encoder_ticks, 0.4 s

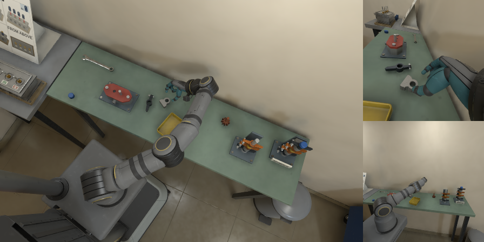R joints 37 72 60 57 -11 83 -57, 525 39 60, -47 18 -86, 35 94 0, 25, tips 13 13 105, 12 65 105, 6 36 62. Torso joints 533. Base. Camera 138 -218 1084, 29 13 -95, 58 -81 6
2470,2868,2734,2695,1922,2987,1399,25,13,13,105,12,65,105,6,36,62,533,0,0,2048

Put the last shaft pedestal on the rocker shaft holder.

2501,2871,2725,2783,1917,2923,1382,24,13,15,105,12,64,105,6,36,62,533,0,0,2048
